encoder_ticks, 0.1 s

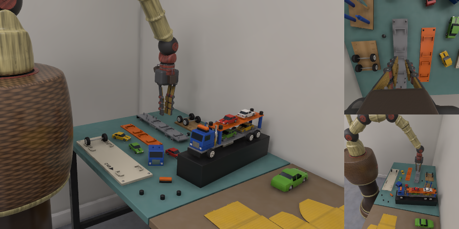R joints 0 50 27 69 0 34 102, 697 -1 101, -1 0 -100, -98 21 1, 21. Torso joints 398. Base. Camera -354 -944 573, 72 62 -33, 66 -75 4
2050,2615,2361,2830,2046,2440,3213,21,398,0,0,2048

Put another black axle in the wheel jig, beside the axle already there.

2062,2702,2304,2721,2045,2511,3202,21,398,0,0,2048
